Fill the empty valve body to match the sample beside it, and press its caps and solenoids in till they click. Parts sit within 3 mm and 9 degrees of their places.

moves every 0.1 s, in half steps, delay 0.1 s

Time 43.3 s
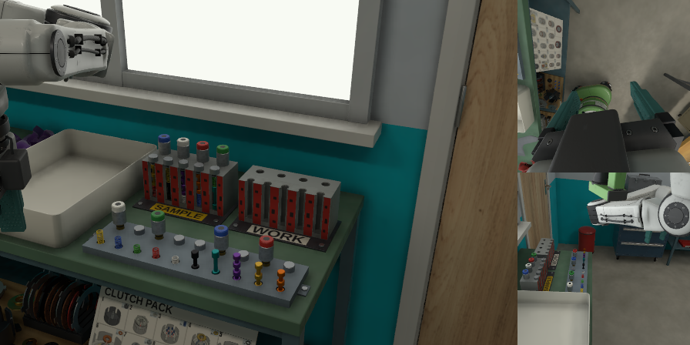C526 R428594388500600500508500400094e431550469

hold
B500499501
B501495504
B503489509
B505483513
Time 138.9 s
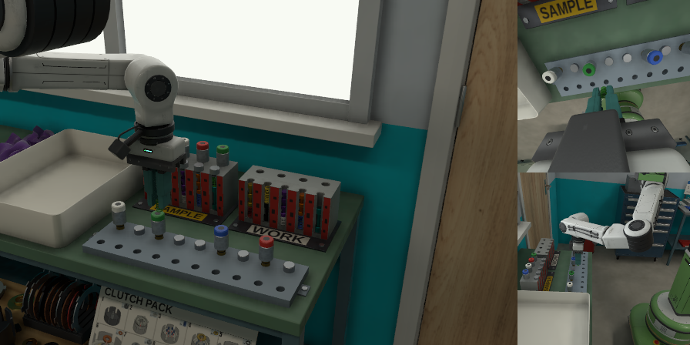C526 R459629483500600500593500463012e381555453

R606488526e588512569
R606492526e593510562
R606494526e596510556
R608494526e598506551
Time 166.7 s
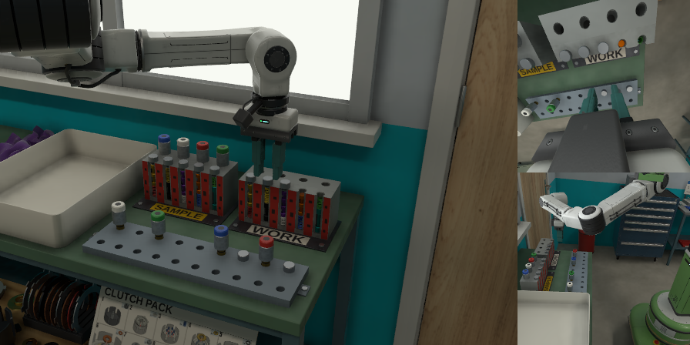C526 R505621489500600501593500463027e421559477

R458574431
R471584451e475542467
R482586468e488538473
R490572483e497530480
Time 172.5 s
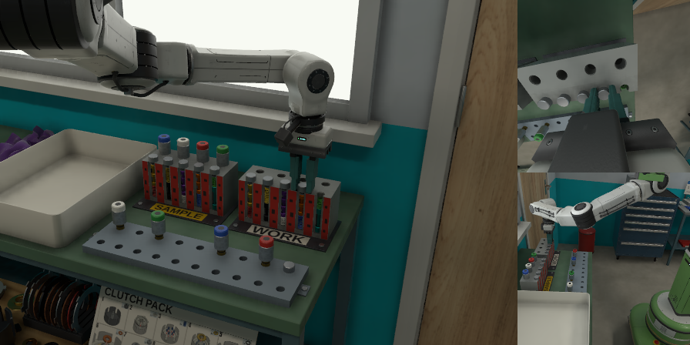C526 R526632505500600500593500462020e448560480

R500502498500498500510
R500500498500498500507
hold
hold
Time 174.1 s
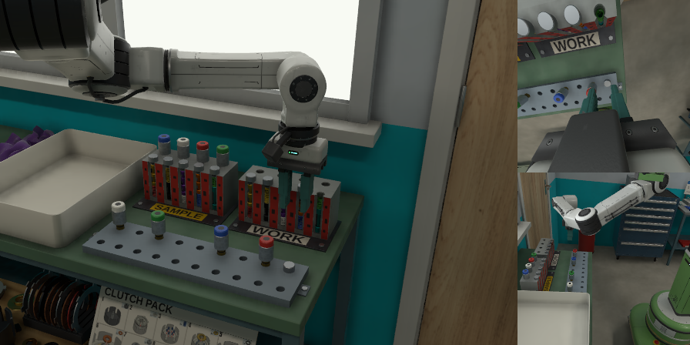C526 R519628473500600501593500463027e437563479

R491586465e499544474
R496572482
R499550494
R500528498
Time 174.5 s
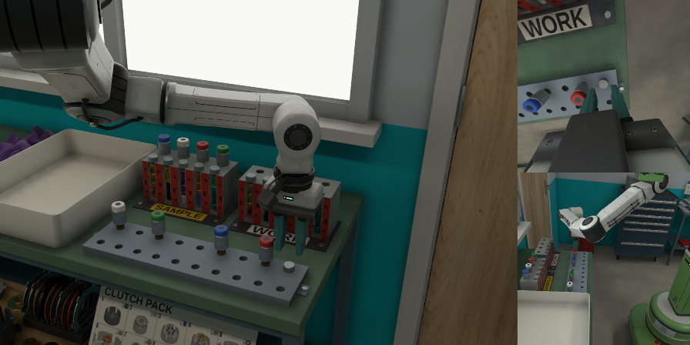C526 R518644467500600500593500463027e436572473

R500514500
R500506500
hold
hold
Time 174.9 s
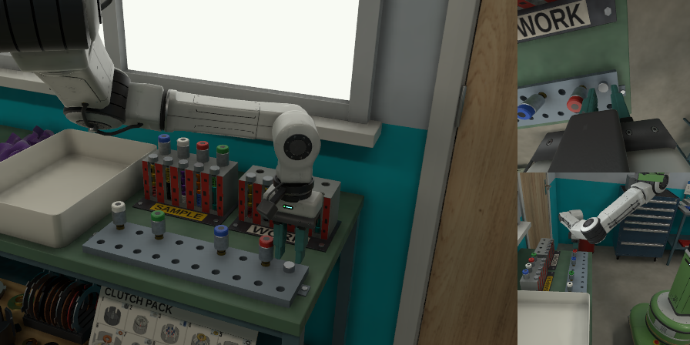C526 R518647467500600500593500463027e436574472

hold
R498508502
R498516502
R500526502
R500528500
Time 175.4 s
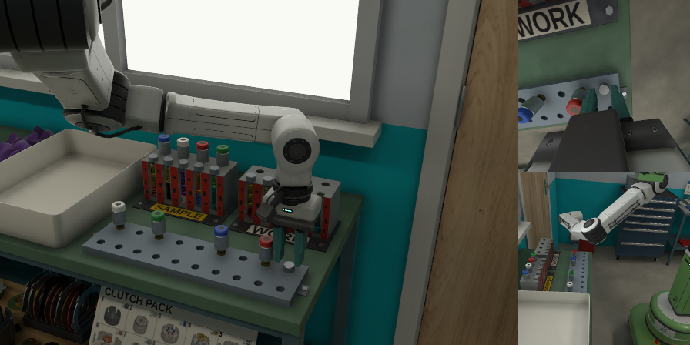C526 R518650467500600500593500463027e436575472

R500520498
hold
hold
R500498500500500500483
hold
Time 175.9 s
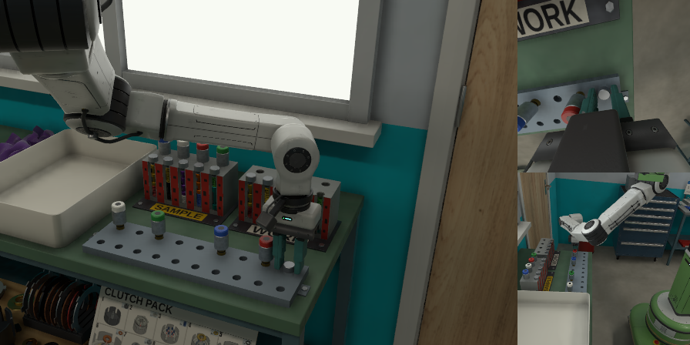C526 R518653467500600500593500463027e437576470

hold
R500500500
hold
hold
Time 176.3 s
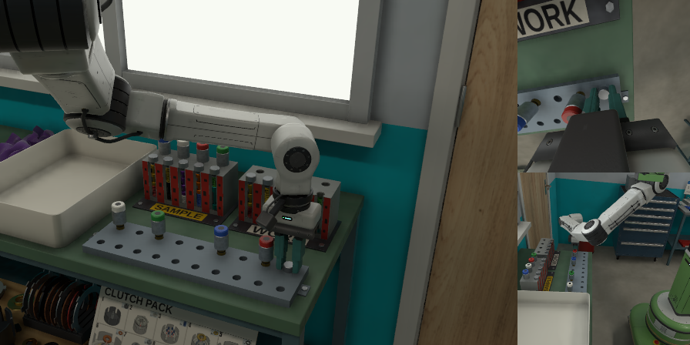C526 R518653467500600500593500463020e437576470

R500496500
R500476500
R503452504e498476516
R509428519e505462525
R517416538e514456530
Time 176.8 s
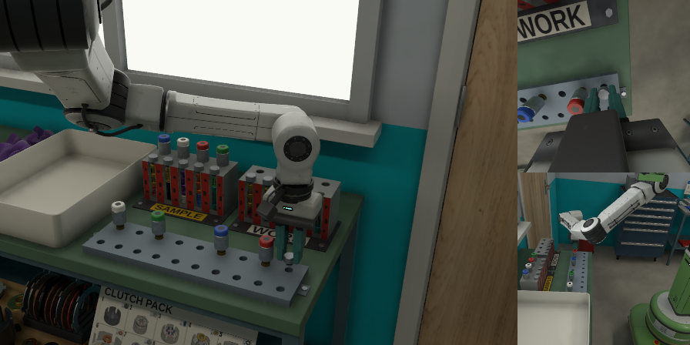C526 R518644469500600500593500463020e437572473

R529424563e526456529
R539440580e538458527
R545452591e546460524
R545458595500500500500e549462520
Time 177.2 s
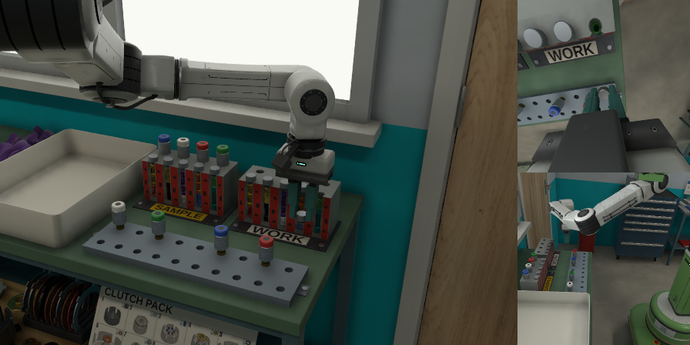C526 R525632482500600500593500463020e441565478

R543460591e551460517
R539468581
R526490557
R514514530
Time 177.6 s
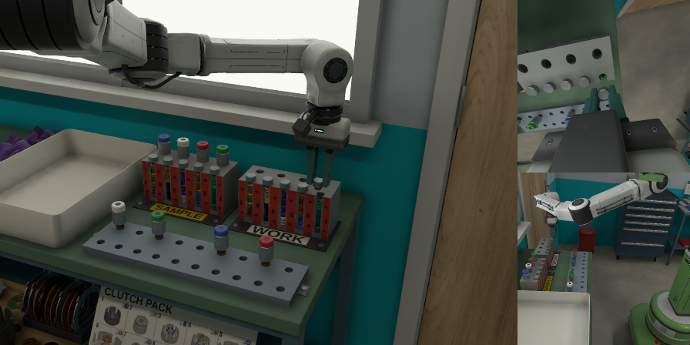C526 R533625500500600499593500463020e452557482

R504520512
R502514502
R500506500
hold
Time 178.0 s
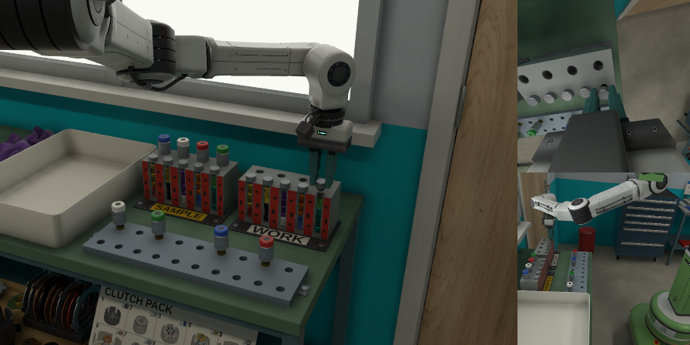C526 R534628502500600500593500463020e455558481

hold
R500504498
R499508496
R500516498
R500520500
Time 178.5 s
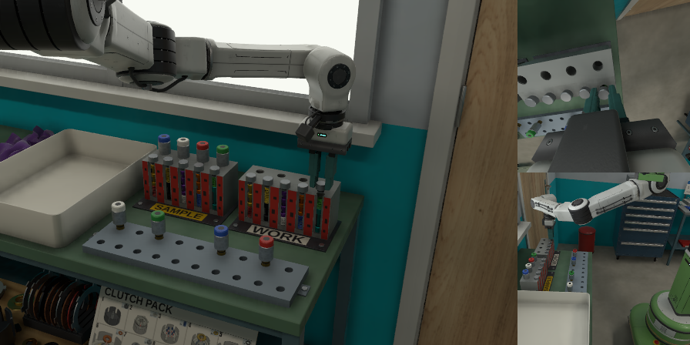C526 R534629502500600500593500463020e455558481

R500514500
R500508498
R500516498
R500526498
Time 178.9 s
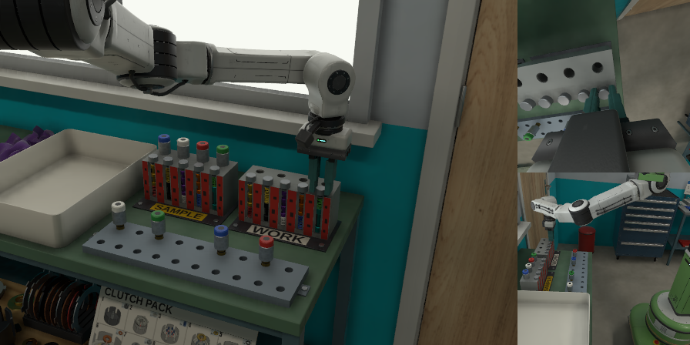C526 R534631502500600500593500463020e456560480

R500528498
hold
hold
hold
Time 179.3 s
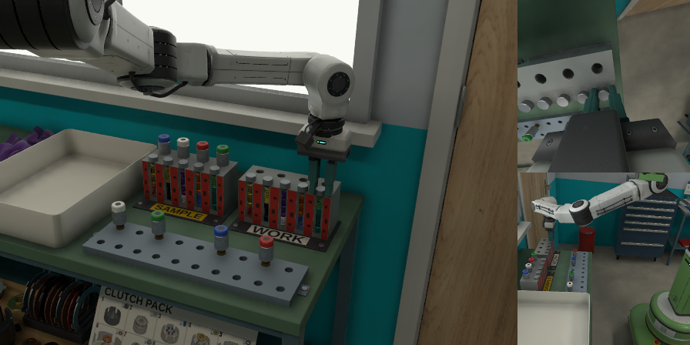C526 R534632502500600500593500463020e456560480

R498510498
R498502498500500500510
R498500498500500500507
hold
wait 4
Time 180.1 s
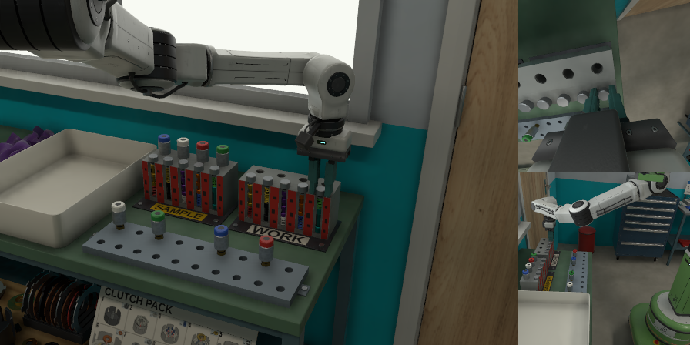C526 R534632502500600500593500463020e456560480

hold
R500496500
R500476500
R494454497500500500509e487474512
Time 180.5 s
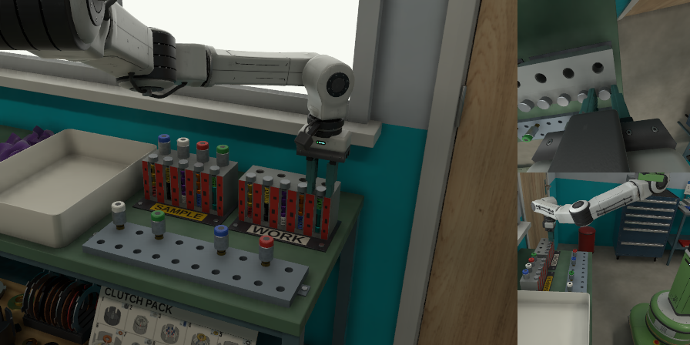C526 R534632502500600500593500463027e455560480

R468440484
R440444474
R416474463
R405504456
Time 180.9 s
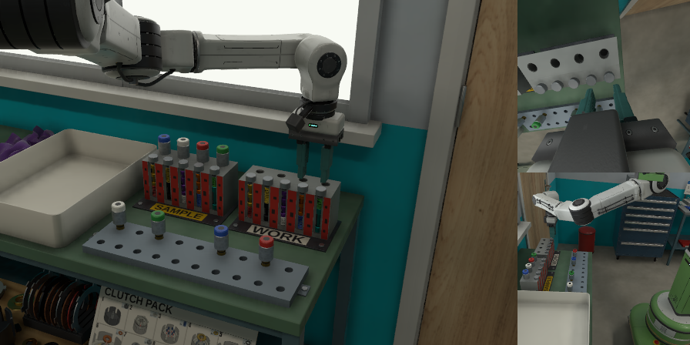C526 R528622499500600500593500463036e447556482

R399524453e398522477
R399528451e398516473
R399528451
R401528453
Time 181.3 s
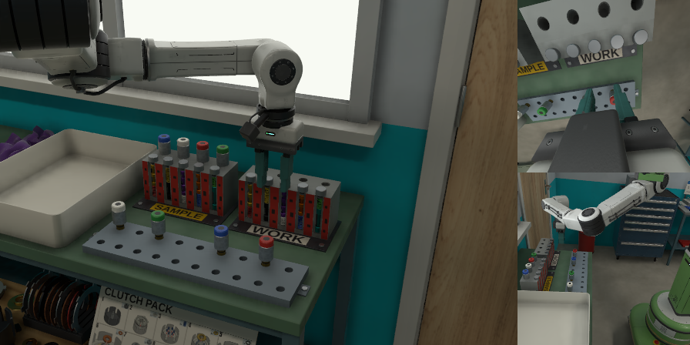C526 R507625490500600501593500463036e426560478

R408534458
R421540464
R450542476
R478540489
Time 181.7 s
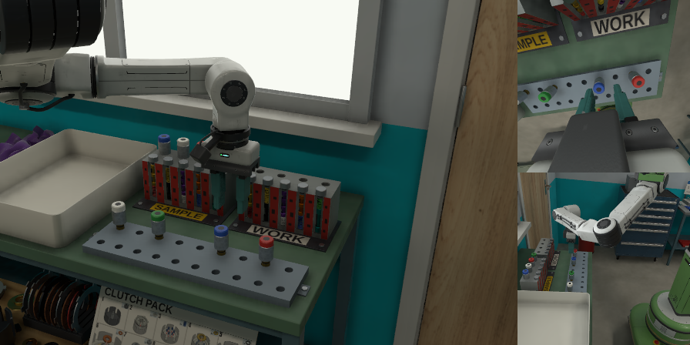C526 R487633480500600500593500463036e405565467

R494530497
R498516500
hold
hold
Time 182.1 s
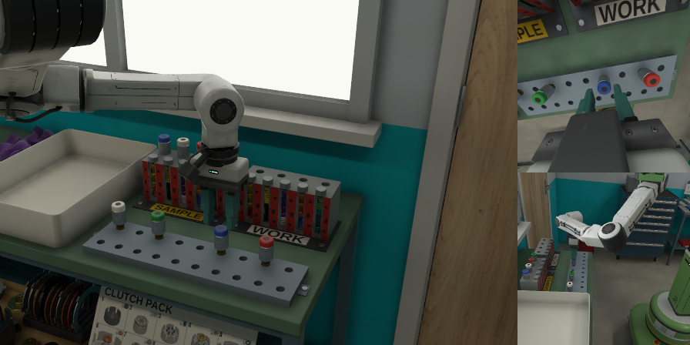C526 R485638480500600500593500463036e405567465

hold
R500508500
R500518502
R500530502e506506499
R500534500
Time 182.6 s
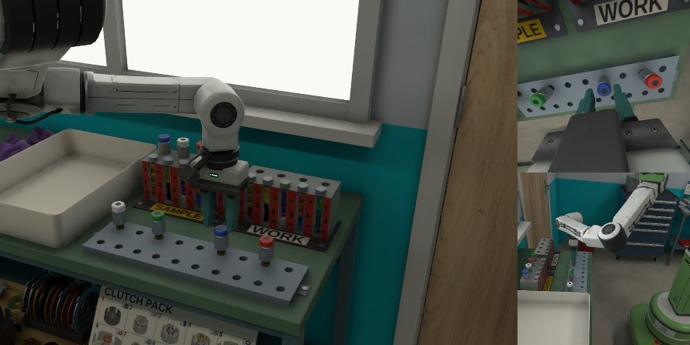C526 R485640480500600500593500463036e405568465

R500522500
R500508500
R500500500
R500500500500502500480
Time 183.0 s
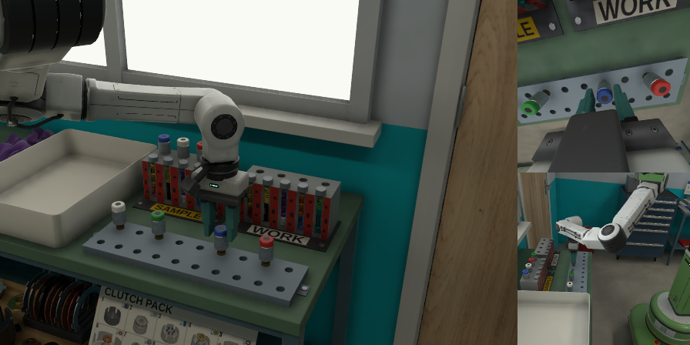C526 R485645480500600500593500463036e406569465

hold
R500498500500500500500
hold
hold
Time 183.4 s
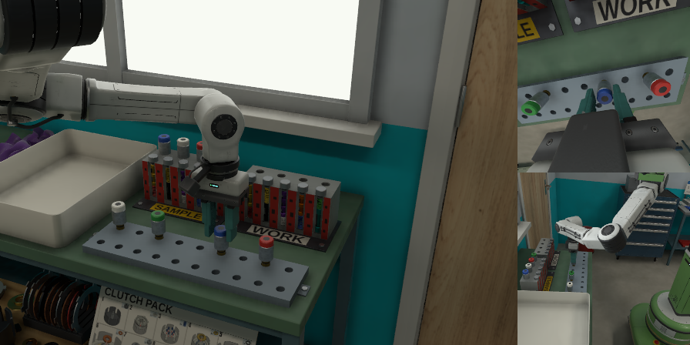C526 R485645480500600500593500463030e406569465

hold
R500496500
R500478500
R502452502
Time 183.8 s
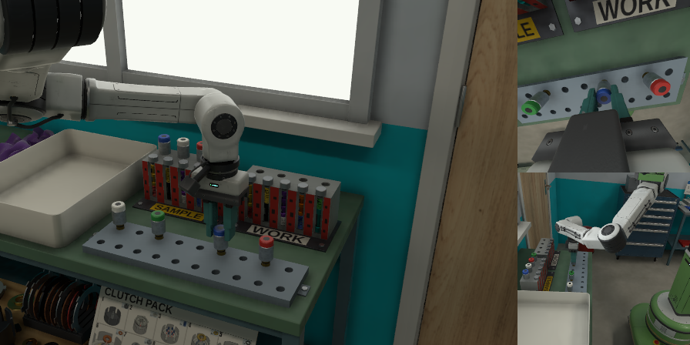C526 R485644480500600500593500463027e406569465

R503424508
R509404519
R515400538e513448537
R524408555e524446541
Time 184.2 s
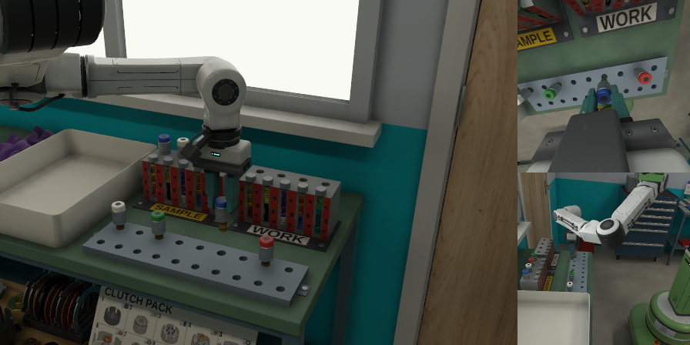C526 R487627483500600500593500463027e405563468

R530426575e536452540
R534442588e548460538
R537456596e555464537
R539462598e559466534
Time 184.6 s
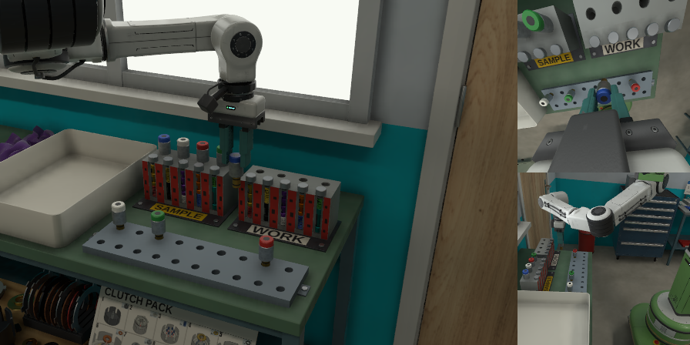C526 R493613499500600499593500463027e412553476

R540468600e565468532
R539478598e566472527
R534508586e563490518
R525540567e556508509
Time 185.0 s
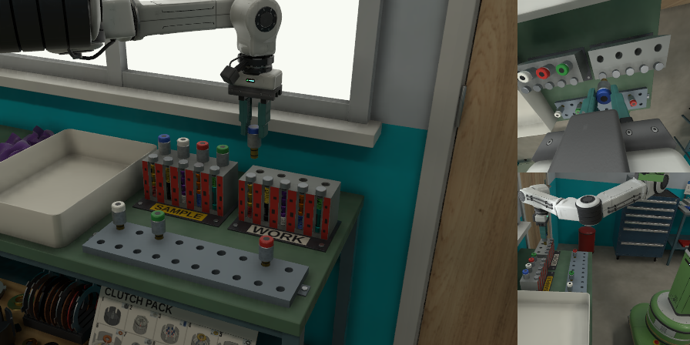C526 R501608520500600499593500463027e426546483

R513552539
R504546516
R498530502
R500516498
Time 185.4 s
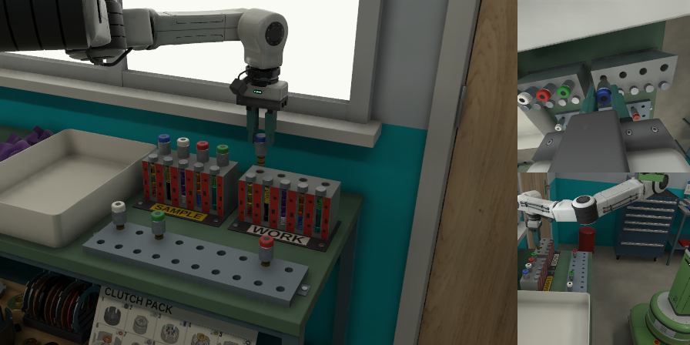C526 R504617527500600500593500463027e434549484

R500508498
hold
hold
hold
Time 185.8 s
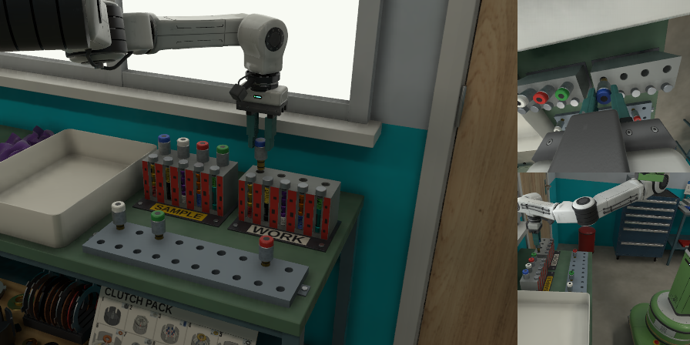C526 R504619527500600500593500463027e434550483

R498500498
R498502498
R498512498
R500522500
R500532500
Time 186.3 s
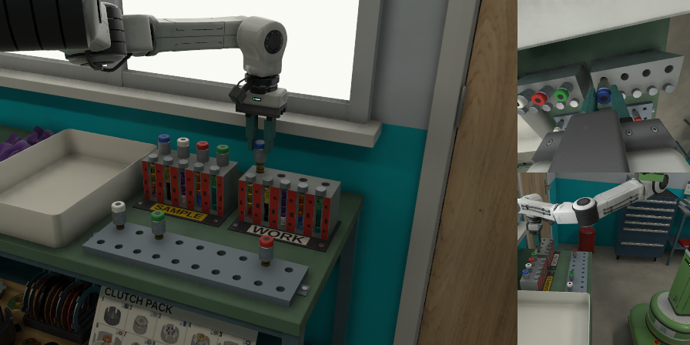C526 R504621526500600500593500463027e434551483

R500538500
R500538498
R500532498
R500524498
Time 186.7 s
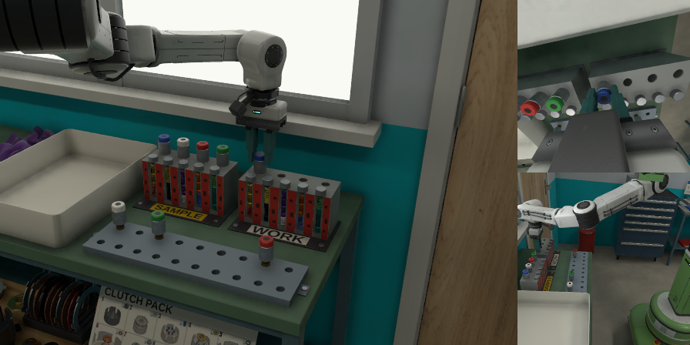C526 R504627527500600500593500463027e435555482

hold
hold
R498512498
R498502498500500500510e496494503
R498498498500500500506
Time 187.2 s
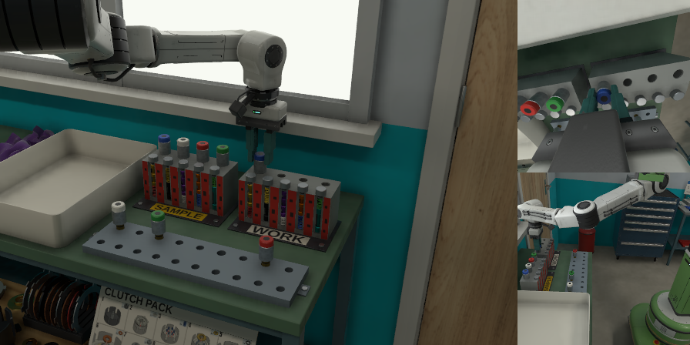C526 R504627527500600500593500463027e436555482

hold
hold
hold
R500498500
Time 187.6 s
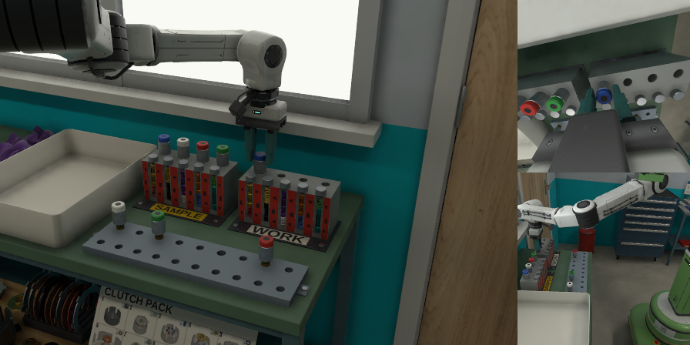C526 R504627526500600500593500463033e435554482

R500496500
R500476500
R498452498
R492424497
R477408491498500500503
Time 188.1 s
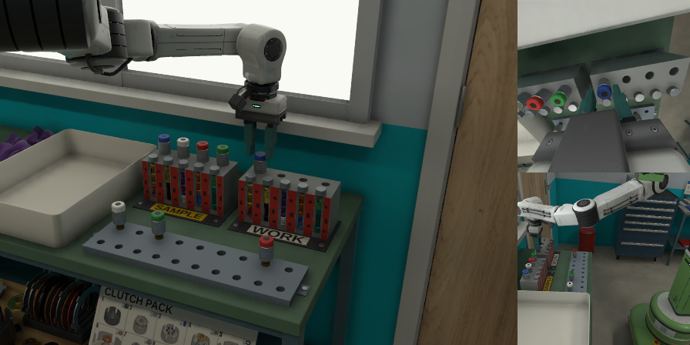C526 R504622526500600500593500463033e434552483

R449416483e439460500
R424442472
R405482466
R400514465500500500500
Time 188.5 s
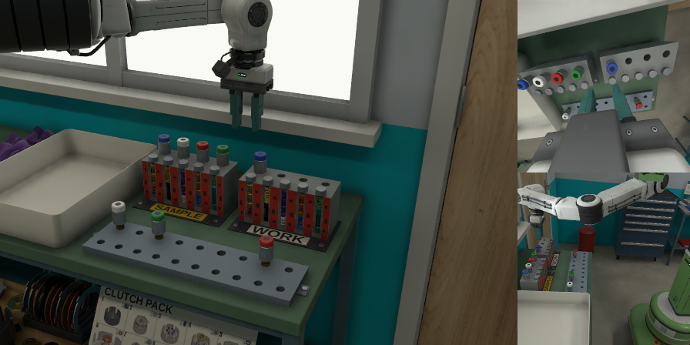C526 R494606523500600500593500463033e422545483

R400536463e407524452
R400542465e414522449
R402544465e418522444
R402546465e423522440
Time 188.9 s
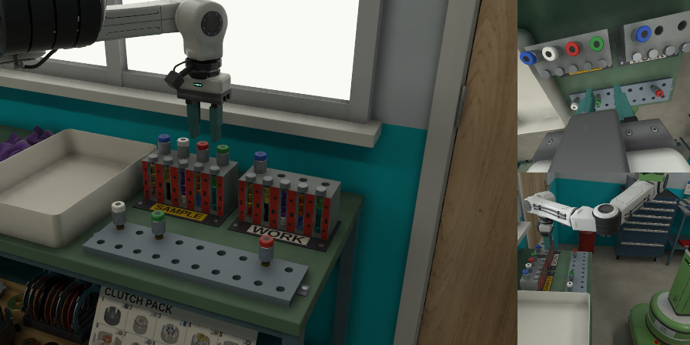C526 R473611516500600500593500463036e402549473

R402546465e427520435
R402546465
R402546465
R405546466
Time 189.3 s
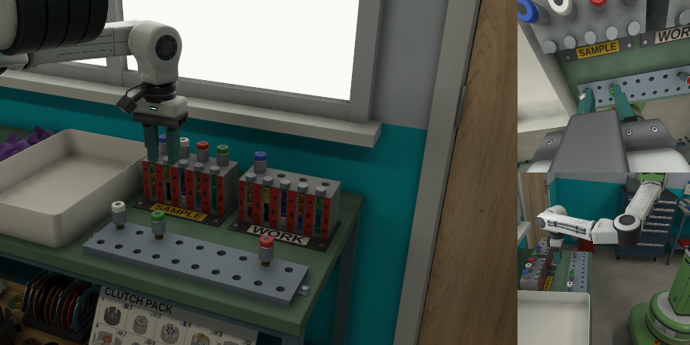C526 R453621508500600500593500463036e386553459

R413550469
R428552473e466514446
R457548484e484512468
R481540492
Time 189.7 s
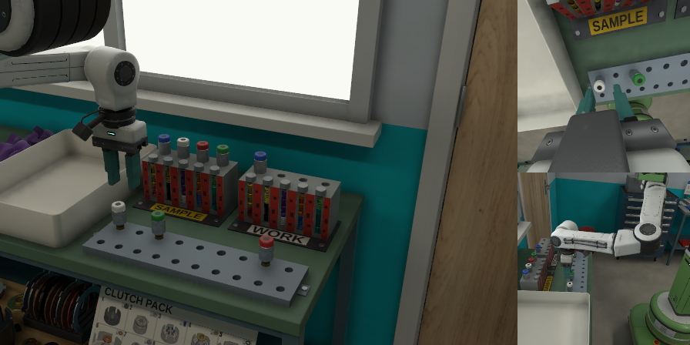C526 R435631502500600500593500463036e376557445

R496528499
R498516500
hold
hold
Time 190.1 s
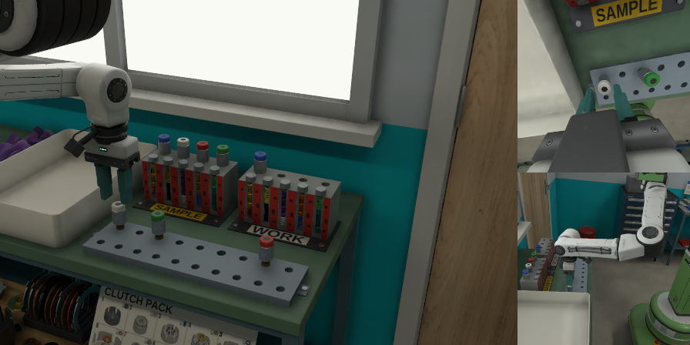C526 R432638501500600500593500463036e376560443

hold
hold
R502508500
R504518499
R504530499
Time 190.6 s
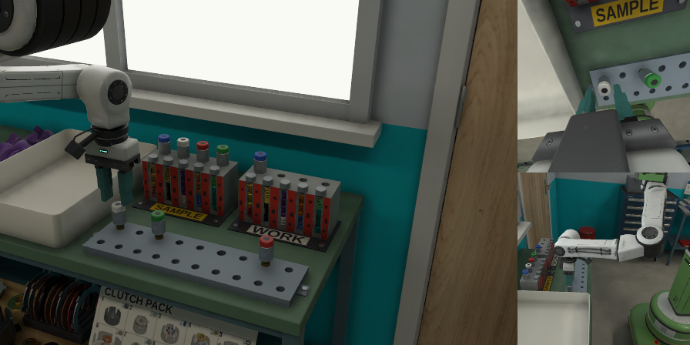C526 R432639501500600500593500463036e376560443

R500534498
R500524498
hold
hold
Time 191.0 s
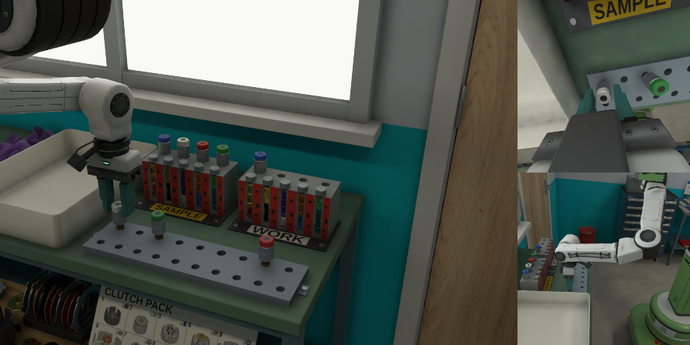C526 R432645501500600500593500463036e378563443

R500498500500500500480
hold
hold
hold
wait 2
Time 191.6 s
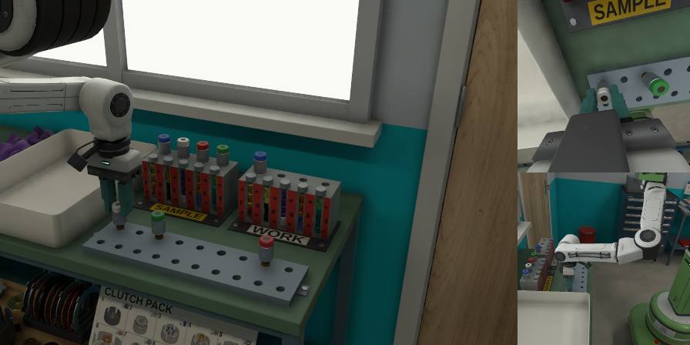C526 R433644501500600500593500463027e378563443

R500496500
R500478500
R502452500
R512424502e488462516
